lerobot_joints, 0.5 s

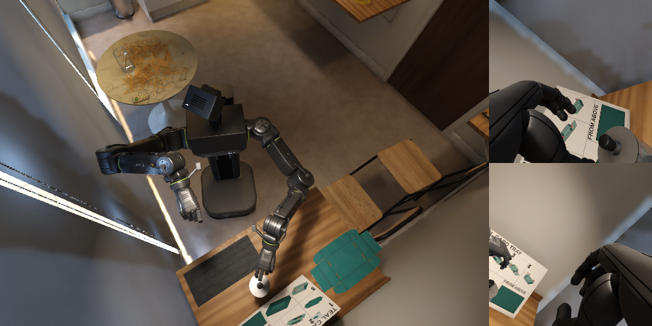R joints 137 41 -89 105 84 -70 55, 500 -81 1364, 41 13 -90, 86 27 43, 15, tips 14 20 90, 14 59 92, 5 37 62, -8 34 55, -18 33 50. L joints 80 30 -55 83 55 -67 16, 682 115 1140, 31 -4 -95, -84 45 -30, 56, tips 13 -5 104, 20 -73 105, 5 -74 105, -8 -33 55, -18 -32 50. Torso joints 727. Base. Camera 714 48 2205, -42 5 -91, 13 99 0
{"right_j1.pos": 136.6, "right_j2.pos": 41.4, "right_j3.pos": -89.3, "right_j4.pos": 105.3, "right_j5.pos": 84.0, "right_j6.pos": -70.4, "right_j7.pos": 55.0, "right_grip.pos": 18, "right_thumb_x.pos": 14.1, "right_thumb_y.pos": 20.3, "right_thumb_z.pos": 90.4, "right_index_x.pos": 14.0, "right_index_y.pos": 58.8, "right_index_z.pos": 91.7, "right_middle_x.pos": 5.5, "right_middle_y.pos": 36.6, "right_middle_z.pos": 62.0, "right_ring_x.pos": -8.3, "right_ring_y.pos": 33.5, "right_ring_z.pos": 55.2, "right_little_x.pos": -17.6, "right_little_y.pos": 32.8, "right_little_z.pos": 50.0, "left_j1.pos": 79.6, "left_j2.pos": 30.5, "left_j3.pos": -55.3, "left_j4.pos": 82.6, "left_j5.pos": 54.7, "left_j6.pos": -66.8, "left_j7.pos": 15.8, "left_grip.pos": 69, "left_thumb_x.pos": 12.7, "left_thumb_y.pos": -4.8, "left_thumb_z.pos": 104.3, "left_index_x.pos": 20.3, "left_index_y.pos": -73.1, "left_index_z.pos": 105.1, "left_middle_x.pos": 4.9, "left_middle_y.pos": -73.7, "left_middle_z.pos": 105.2, "left_ring_x.pos": -8.0, "left_ring_y.pos": -33.4, "left_ring_z.pos": 55.1, "left_little_x.pos": -17.6, "left_little_y.pos": -32.4, "left_little_z.pos": 50.3, "t1.pos": 727.2, "forward.pos": 0.0, "left.pos": 0.0, "turn_left.pos": 0.0}

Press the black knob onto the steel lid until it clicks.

{"right_j1.pos": 136.6, "right_j2.pos": 41.3, "right_j3.pos": -89.4, "right_j4.pos": 105.3, "right_j5.pos": 83.9, "right_j6.pos": -70.4, "right_j7.pos": 55.0, "right_grip.pos": 19, "right_thumb_x.pos": 14.2, "right_thumb_y.pos": 20.3, "right_thumb_z.pos": 90.4, "right_index_x.pos": 13.7, "right_index_y.pos": 58.2, "right_index_z.pos": 91.6, "right_middle_x.pos": 5.5, "right_middle_y.pos": 36.6, "right_middle_z.pos": 62.1, "right_ring_x.pos": -8.3, "right_ring_y.pos": 33.6, "right_ring_z.pos": 55.1, "right_little_x.pos": -17.9, "right_little_y.pos": 33.5, "right_little_z.pos": 49.5, "left_j1.pos": 78.9, "left_j2.pos": 32.3, "left_j3.pos": -54.6, "left_j4.pos": 86.4, "left_j5.pos": 53.9, "left_j6.pos": -66.7, "left_j7.pos": 17.5, "left_grip.pos": 70, "left_thumb_x.pos": 12.2, "left_thumb_y.pos": -5.0, "left_thumb_z.pos": 104.2, "left_index_x.pos": 20.3, "left_index_y.pos": -73.3, "left_index_z.pos": 105.0, "left_middle_x.pos": 4.9, "left_middle_y.pos": -73.9, "left_middle_z.pos": 105.3, "left_ring_x.pos": -8.0, "left_ring_y.pos": -33.4, "left_ring_z.pos": 55.0, "left_little_x.pos": -17.4, "left_little_y.pos": -32.4, "left_little_z.pos": 50.5, "t1.pos": 727.2, "forward.pos": 0.0, "left.pos": -0.1, "turn_left.pos": 0.0}
